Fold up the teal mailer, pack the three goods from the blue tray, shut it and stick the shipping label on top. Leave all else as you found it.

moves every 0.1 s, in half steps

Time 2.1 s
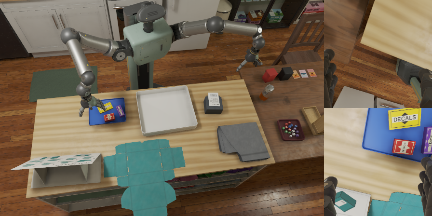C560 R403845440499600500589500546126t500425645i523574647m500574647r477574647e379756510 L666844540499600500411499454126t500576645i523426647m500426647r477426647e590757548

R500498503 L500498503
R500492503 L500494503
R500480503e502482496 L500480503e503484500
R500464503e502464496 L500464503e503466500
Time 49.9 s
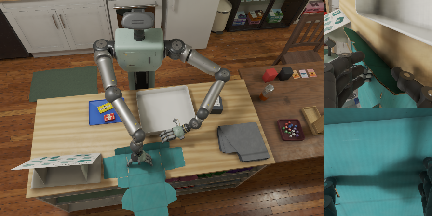C560 R480891370504599486598498518126t500423645i523576646m500574647r477574647e442802443 L521878407418550472547587516042t500531645i523471647m500471646r477471646e609814493

L505500428500510497500
L485502427501512494500
Ri500484506 L465504434503514493500
L446504445501520494500
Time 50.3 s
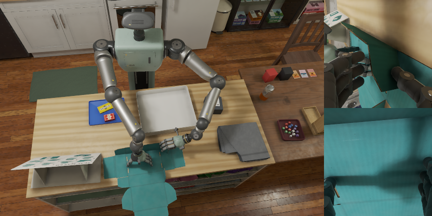C560 R480891370505599486598498518126t500423644i523576646m500574647r477574647e442802443 L519879392417552480551585512042t500531645i523471647m500471646r477471646e599814478

Rt500510504i500483506 L436508462501524494500
L430510484501530494500
Rt500510504i500482506 L432512504500532493500
L439514521499530496500
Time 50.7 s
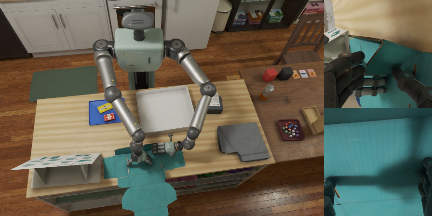C560 R480891370505599486598498518126t500423644i523576646m500574647r477574647e442802443 L505881388417555499555583501042t500531645i523471647m500471646r477471646e582811463

Rt500511504 L453516531499524498500
Ri500481505 L476512522500512500500
L495502503
Ri500480506 L517490486502492506500
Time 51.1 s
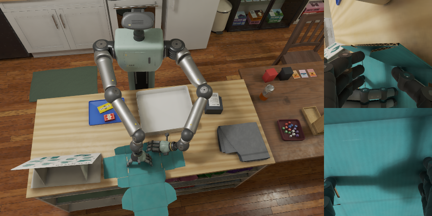C560 R480891370505599486598498518126t500423644i523576646m500574647r477574647e442802443 L499882392417556508556583494042t500531645i523471647m500471646r477471646e577811460

Rt500512505i500480506 L535476470503482510500e525504514
L550468474503476510500e545500529
Ri500479506 L554468486500476507500
Rt500513505 L557470497500474503500
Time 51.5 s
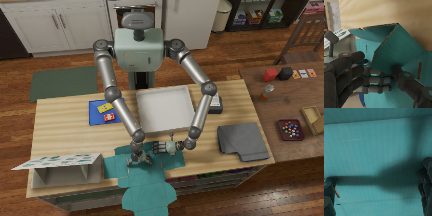C560 R480891370505599486598498518126t500423644i523576646m500574647r477574647e442802443 L509876388414550495550586503042t500531645i523471647m500471646r477471646e587811466

Ri500479507 L552472500500476500500
Ri500478507 L532482500500484500500
L509494499
Rt500514505
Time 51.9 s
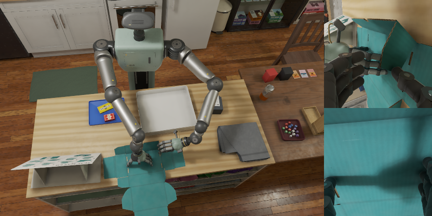C560 R480891370505599486598498518126t500423644i523576646m500574647r477574647e441802443 L516872388415550484549587509042t500531645i523471647m500471646r477471646e595811473

Ri500477507
hold
Rt500514505
R501534512t500505502i500488503m500497500r500497500 L499496498t500503500i500497500m500497500r500497500
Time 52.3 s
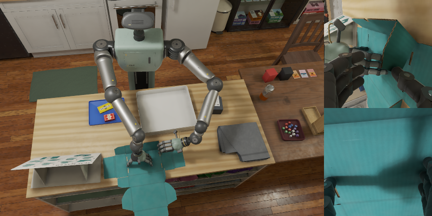C560 R480891370504599486598498518126t500423644i523576646m500574647r477574647e442802443 L516872388415550484549587509042t500531645i523471647m500471646r477471646e595811473

R501520512t500502501i500490501m500493500r500493500 L499482498t500507500i500493500m500493500r500493500
R501502512t500501501i500488501m500491500r500491500 L496468498500500497500t500510500i500490500m500490500r500490500
R498486511t500502501i500485502m500490500r500490500 L496462501t500512500i500489500m500489500r500489500
R496470508i500484502m500490500r500490500 L495462503499500496500t500512500i500489500m500489500r500489500
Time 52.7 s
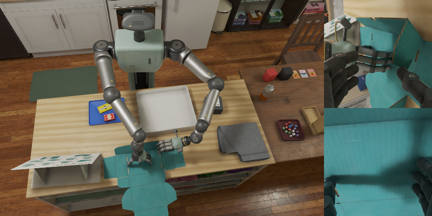C560 R481890371503599487598499519121t500423645i523564647m500562647r477562647e440801443 L516866387416551484551586509063t500541645i523460647m500460647r477460646e596808474

R495458506i500487500m500490499r500490499 L495464503499500496500t500512500i500489500m500488500r500489500
R495456506499502498500i500489500m500490500r500490500 L491464501501500494500t500512500i500488500m500488500r500488500
R490462503498506494500i500489500m500489500r500489500 L492466499501500492500t500513500i500488500m500488500r500488500
R483464500499512488500i500489500m500489500r500489500 L488472494501500487500t500513500i500488500m500489500r500488500
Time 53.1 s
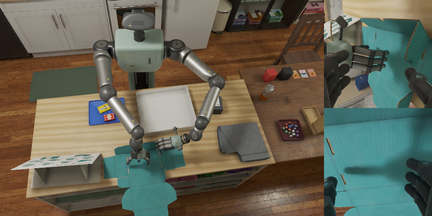C560 R480881371506599485599497516108t500424645i523550647m500549647r477549647e435795442 L515858386419556484555583510091t500555645i523446647m500446647r477446647e596803473

R473464497499518481500i500488500m500489500r500489500 L481478491502500482500t500513500i500489500m500489500r500489500
R467466494500524476500i500488500m500489500r500489500 L479486491503500476500t500512500i500489500m500489500r500489500
R464470494499526471500i500488500m500488500r500489500 L477492489503498473500t500512500i500489500m500489500r500490500
R467474494499526471500i500489500m500488500r500488500 L479496491501498474500t500512499i500489499m500489500r500490500
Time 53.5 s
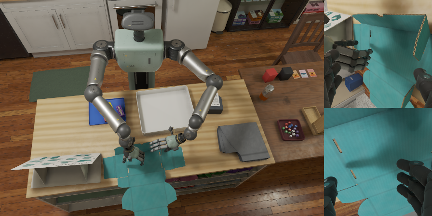C560 R474874369521596482598478498094t500424645i523536647m500536647r477536647e416793440 L511856384430569485569572512120t500569645i523431647m500431647r477432647e590795468

R467476494498526472500i500489500m500488500r500488500 L480500492501500474500r500493500
R468478493498526472500t500505502i500499500m500499500r500498500 L480502489501500474500e447462467
R467478494499528471500t500519504i500494498m500495498r500495498 L479504488503498473500t500502500
R464478494499528471500t500502500i500497500m500497500r500497500 L477504489503498473500
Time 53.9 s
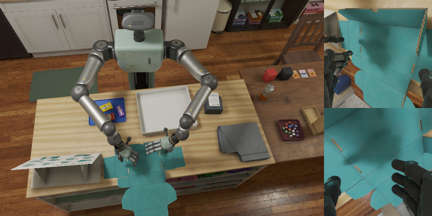C560 R467869367536590475588459478078t500433648i523528646m500528646r477528646e396797442 L507857381444582486581557513126t500576645i523426646m500426647r477426647e580787462

R467478494498526472500t500501498i500496500m500495500r500495500e428518519 L479504491501498474500
R469478495498526472500t500500497i500497501 L479506491501498474500
R469478495499526471500t500506498r500498500 L479508491501500474500
R468478493499526471500t500509499 L479508491501500474500
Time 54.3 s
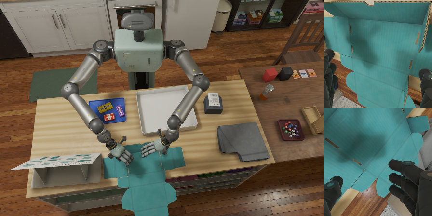C560 R460864365548581465572441462072t500435645i523525647m500525646r477525646e380801447 L503859378461591487590540515126t500576645i523426646m500426647r477426647e566782456

R468480493498526472500t500511500 L479508491503498476500
R475484496498520477500t500511500 L480510489503498476500
R487490499499510488500t500512500 L481510491503498473500
Rt500512500 L481510491503500473500
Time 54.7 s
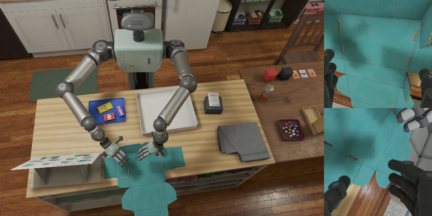C560 R456861364553573458558432455059t500448645i523524647m500525646r477525646e371806452 L499862376480597490596522517126t500576645i523426646m500426647r477426647e549779451

Rt500512500 L481512491501500474500
Rt500512500 L481512491501498474500
Rt500512500 L481512491501498474500
Rt500512500 L483524493501500480500
